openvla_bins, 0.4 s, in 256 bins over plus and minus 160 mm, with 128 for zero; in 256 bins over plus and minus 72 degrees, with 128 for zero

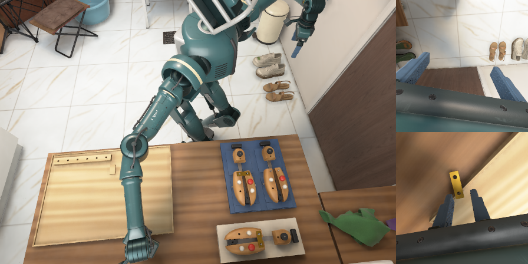R -203 394 848, -16 28 95, -88 -48 -1, 30. L 466 -414 1101, -2 46 89, 20 -87 46, 110. Base. Camera 1756, 2 -46 -89

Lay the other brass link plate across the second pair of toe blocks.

128 129 130 128 128 128 71 128 128 128 128 128 128 255 128 128 128
